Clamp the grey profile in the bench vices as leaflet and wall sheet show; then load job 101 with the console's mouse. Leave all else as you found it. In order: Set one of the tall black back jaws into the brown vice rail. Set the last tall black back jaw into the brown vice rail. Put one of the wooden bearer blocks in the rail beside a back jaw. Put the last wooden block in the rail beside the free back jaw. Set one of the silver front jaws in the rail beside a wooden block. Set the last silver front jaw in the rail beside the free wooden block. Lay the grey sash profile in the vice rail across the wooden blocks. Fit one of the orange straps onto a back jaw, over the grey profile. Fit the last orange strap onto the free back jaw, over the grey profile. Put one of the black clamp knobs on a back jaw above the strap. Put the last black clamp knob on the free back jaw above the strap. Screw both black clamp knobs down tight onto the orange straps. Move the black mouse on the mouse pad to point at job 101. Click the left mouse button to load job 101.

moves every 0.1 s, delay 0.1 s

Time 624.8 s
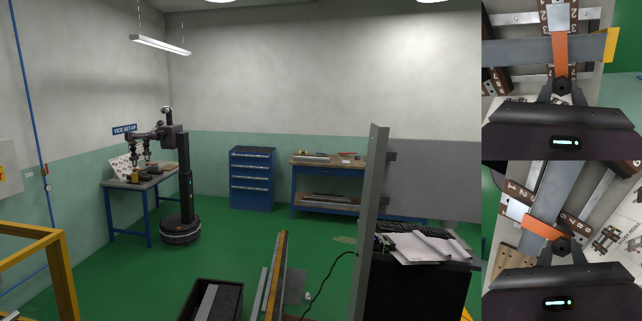C514 R199712999500600499406500467034e240597999 L183712999500600500462500408034e204610954

L501500500
L501503500
L501505500
L501505500
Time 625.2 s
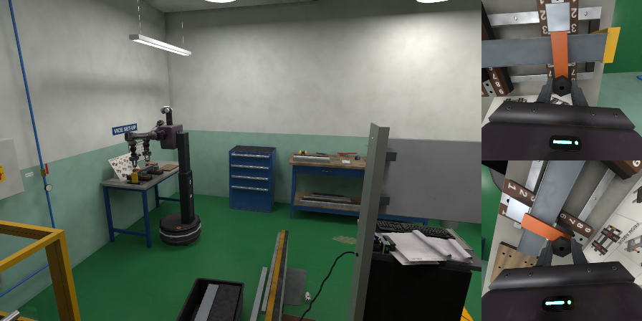C514 R199712999500600499406500467034e240597999 L183713999500600500462500408034e204611954

L502505500
L502504500
L501502500
hold
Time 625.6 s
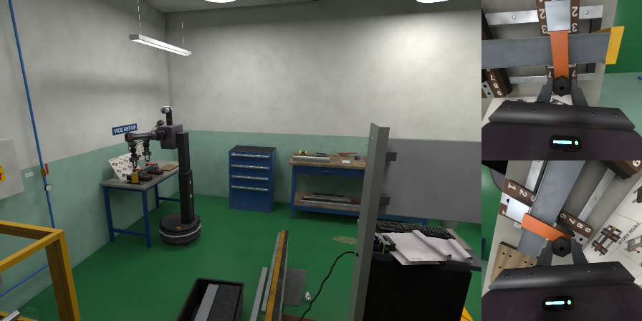C514 R199712999500600499406500467034e240597999 L183716999500600500462500408034e203612954

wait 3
L502500499
hold
hold
R501494500
R501489500
R500490504
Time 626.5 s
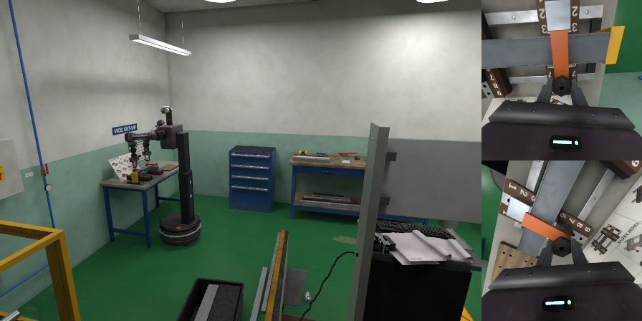C514 R199711999500600499406500467034e240597999 L183716999500600500462500408034e203612954

R499494507
R498497510
R498499510
R499499506
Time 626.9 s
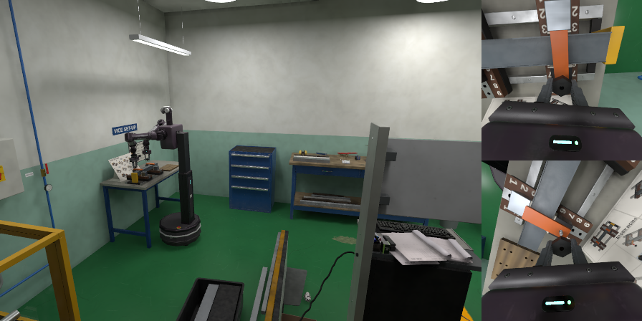C514 R198709999500600499406500467034e241595999 L183716999500600500462500408034e203612954

R500499502
hold
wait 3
R501499499
R501500498
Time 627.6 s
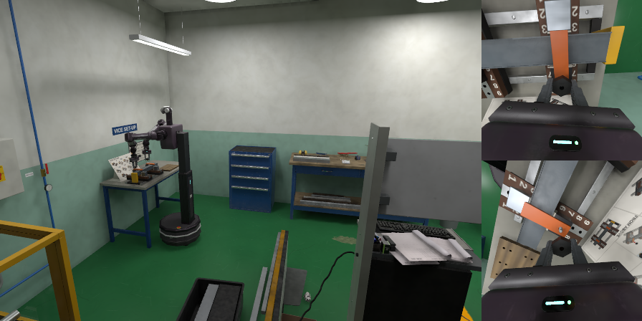C514 R198709999500600499406500467034e242595999 L183716999500600500462500408034e203612954

hold
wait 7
R502499499
R503500497
R503501495
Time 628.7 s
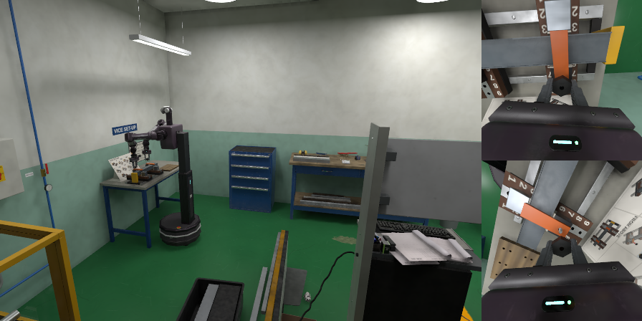C514 R198709999500600499406500467034e242595999 L183716999500600500462500408034e203612954

R503502495
R503502495
R504502495
R504501495
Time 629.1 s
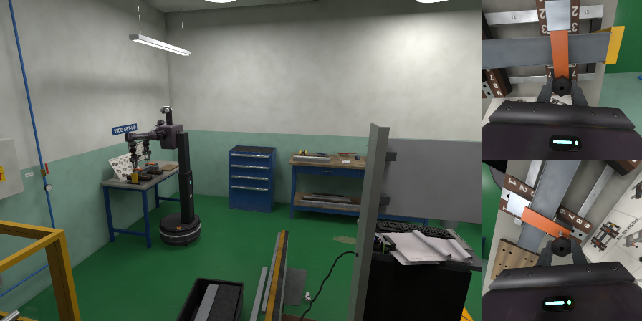C514 R198710999500600499406500467034e241596999 L183716999500600500462500408034e203612954

R503501495
R503502496
R502504497
R502505498
